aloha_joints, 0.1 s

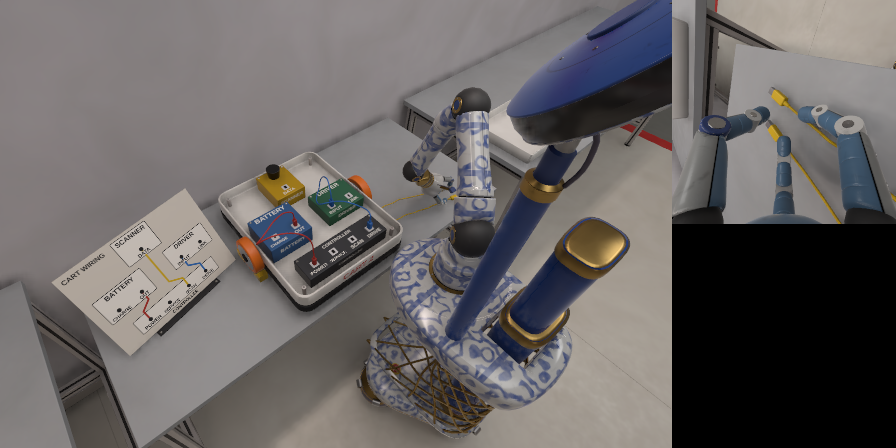R joints 41 44 19 125 -93 56 -14, 348 -315 798, -16 -68 -72, 23 68 -70, 38, tips 0 -27 147, 23 13 147, -23 13 147. Torso joints 503. Base. Camera -183 661 1824, 50 -41 -76, -63 -78 1
[0.709, 0.776, 0.330, 2.185, -1.629, 0.971, -0.240, 0.27, 0.000, -0.027, 0.147, 0.023, 0.013, 0.147, -0.023, 0.013, 0.147, 0.503, 0.000, 0.000, 0.000]

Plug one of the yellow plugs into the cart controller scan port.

[0.710, 0.804, 0.302, 2.171, -1.664, 0.970, -0.286, 0.27, 0.000, -0.027, 0.147, 0.023, 0.014, 0.147, -0.023, 0.014, 0.147, 0.503, 0.000, 0.000, 0.000]
